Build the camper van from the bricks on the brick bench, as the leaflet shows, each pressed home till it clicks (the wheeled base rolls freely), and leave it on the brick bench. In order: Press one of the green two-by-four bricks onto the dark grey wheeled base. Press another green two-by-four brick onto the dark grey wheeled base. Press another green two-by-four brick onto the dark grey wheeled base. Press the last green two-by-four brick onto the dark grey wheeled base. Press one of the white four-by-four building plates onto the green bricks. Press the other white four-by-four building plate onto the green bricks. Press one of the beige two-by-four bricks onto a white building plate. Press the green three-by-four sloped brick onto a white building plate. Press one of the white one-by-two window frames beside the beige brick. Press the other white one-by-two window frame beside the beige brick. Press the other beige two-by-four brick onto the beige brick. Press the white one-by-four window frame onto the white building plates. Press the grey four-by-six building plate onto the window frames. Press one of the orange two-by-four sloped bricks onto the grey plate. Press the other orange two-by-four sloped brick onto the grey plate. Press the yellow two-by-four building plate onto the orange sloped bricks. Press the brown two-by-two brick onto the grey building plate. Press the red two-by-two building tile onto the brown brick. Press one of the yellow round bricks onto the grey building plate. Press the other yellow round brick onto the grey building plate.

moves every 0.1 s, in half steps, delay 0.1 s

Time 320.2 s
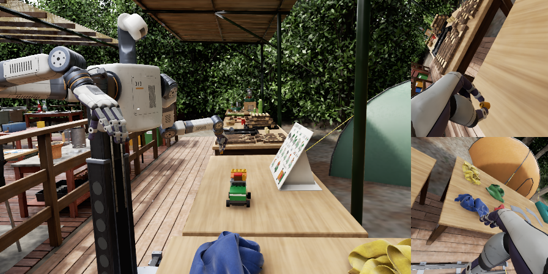C508 R437528449500600500588500453096t515488623i521606624m504606625r487607622l472604602e336488478 L525598754483598510449500414004t515468624i517442626m507456565r490459558l479459552e445552694

hold
hold
hold
L500498480500508500500
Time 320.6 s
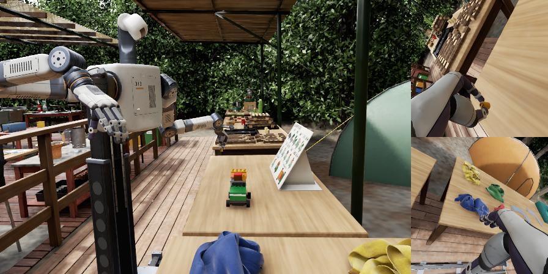C508 R437528449500600500588500453096t515488623i521606624m504606625r487607622l472604602e335488478 L525596754483598510449500414004t515468624i517442626m507455564r490458557l478459551e445552694

L499494454500518500500
L499490416500532500500
L498486388500544500500
L498484368500552500500e432496485
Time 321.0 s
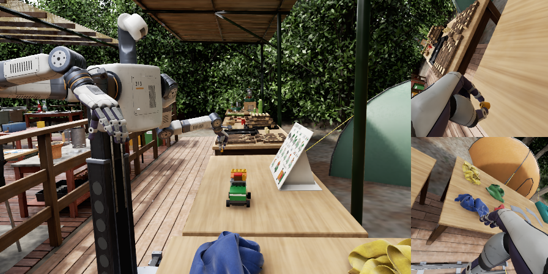C508 R437528449500600500588500453096t515488623i521606624m504606625r487607622l472604602e335488478 L526594744484598512438500422004t515468624i517442626m507455564r490458557l478459551e440553693

L498484360500554500500t502491498r500499500e434490489
L498484356500556500500
L498484356498558500500
L498482356498558500500
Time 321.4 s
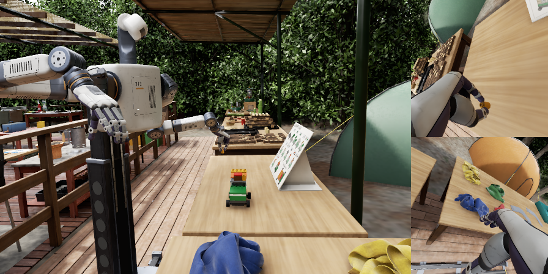C508 R437528449500600500588500453096t515488623i521606624m504606625r487607622l472604602e336489477 L526591717490598518414500449004t515468624i517442626m507455564r490458557l478459551e428552690

L498482354498558500500
L498482354498556500500
L500484356498556502500e496478518
L500484356498558502500
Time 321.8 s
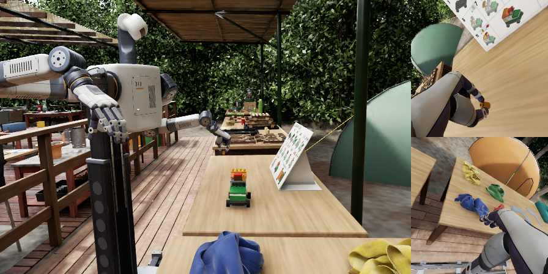C508 R437528449500600500588500453096t515488623i521606624m504606625r487607622l472604602e336489477 L526588689497598521401500484004t516468624i517442626m507455564r490458557l478459551e422549689

L500484358500558500500
L498482356498558500500
L498482356498558500500
L498482356498556500500
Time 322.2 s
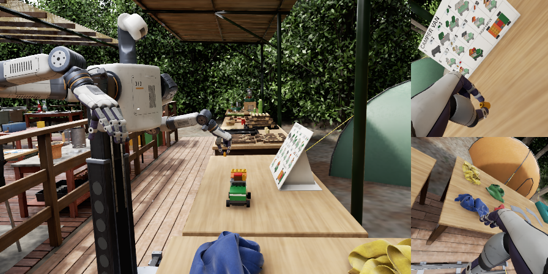C508 R437528449500600500588500453096t515488623i521606624m504606625r487607622l472604602e336488477 L526584662504598521402500522004t516468624i517442626m507455564r490458557l478459551e425546693

L500484358500556500500
L500482358500556500500
L500482358500558500500
L500482356498558500500
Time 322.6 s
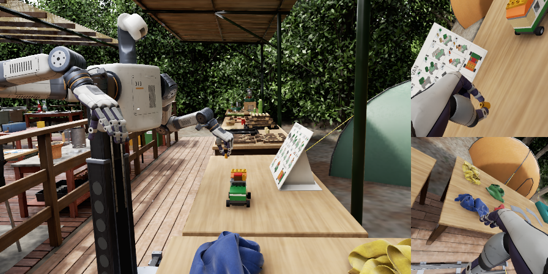C508 R437528449500600500588500453096t515488623i521606624m504606625r487607622l472604602e336488477 L526581635512598518417500556004t516468624i517442626m507455564r490458557l478459551e440547697

L500484356498558502500
L500484358498556502500
L502482358498558500500
L502482358498558500500
